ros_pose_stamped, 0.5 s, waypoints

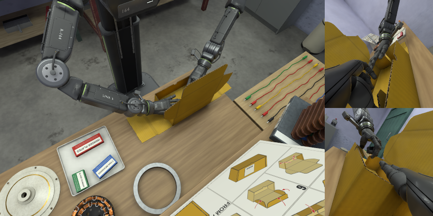R 467 -64 17, 4 49 -87, 45 77 46, 25, tips 48 87 63, 23 120 82, 3 129 86, -15 121 82, -34 103 71. L 445 68 52, 14 -36 -92, -39 84 -38, 34, tips 12 -8 92, 13 -71 93, 5 -37 62, -8 -33 56, -18 -33 50. Base. Camera 762 -368 778, -36 32 -88, 57 82 6
right_pose: {position: {x: 0.4667, y: -0.0639, z: 0.0168}, orientation: {x: -0.228, y: -0.939, z: -0.253, w: 0.039}}
right_gripper: {position: 0.0252}
right_thumb: {thumb_x: 0.0481, thumb_y: 0.0867, thumb_z: 0.0627}
right_index: {index_x: 0.0227, index_y: 0.1202, index_z: 0.0817}
right_middle: {middle_x: 0.0034, middle_y: 0.1288, middle_z: 0.0858}
right_ring: {ring_x: -0.0145, ring_y: 0.1213, ring_z: 0.0817}
right_little: {little_x: -0.0337, little_y: 0.1032, little_z: 0.0714}
left_pose: {position: {x: 0.4447, y: 0.0676, z: 0.0521}, orientation: {x: -0.211, y: 0.958, z: -0.193, w: 0.032}}
left_gripper: {position: 0.0335}
left_thumb: {thumb_x: 0.0121, thumb_y: -0.0077, thumb_z: 0.0925}
left_index: {index_x: 0.0128, index_y: -0.0711, index_z: 0.0932}
left_middle: {middle_x: 0.0054, middle_y: -0.0365, middle_z: 0.0625}
left_ring: {ring_x: -0.0083, ring_y: -0.0334, ring_z: 0.0558}
left_little: {little_x: -0.0179, little_y: -0.0329, little_z: 0.0501}
base: {forward: 0.0000, left: 0.0000, turn_left: 0.000}

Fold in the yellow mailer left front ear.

right_pose: {position: {x: 0.4652, y: -0.0626, z: 0.0023}, orientation: {x: -0.234, y: -0.934, z: -0.263, w: 0.066}}
right_gripper: {position: 0.0258}
right_thumb: {thumb_x: 0.0487, thumb_y: 0.0862, thumb_z: 0.0632}
right_index: {index_x: 0.0223, index_y: 0.1200, index_z: 0.0822}
right_middle: {middle_x: 0.0035, middle_y: 0.1284, middle_z: 0.0862}
right_ring: {ring_x: -0.0145, ring_y: 0.1213, ring_z: 0.0816}
right_little: {little_x: -0.0346, little_y: 0.1026, little_z: 0.0721}
left_pose: {position: {x: 0.4193, y: 0.0493, z: 0.0523}, orientation: {x: -0.169, y: 0.966, z: -0.192, w: 0.020}}
left_gripper: {position: 0.0334}
left_thumb: {thumb_x: 0.0126, thumb_y: -0.0074, thumb_z: 0.0926}
left_index: {index_x: 0.0129, index_y: -0.0707, index_z: 0.0937}
left_middle: {middle_x: 0.0054, middle_y: -0.0368, middle_z: 0.0618}
left_little: {little_x: -0.0173, little_y: -0.0329, little_z: 0.0497}
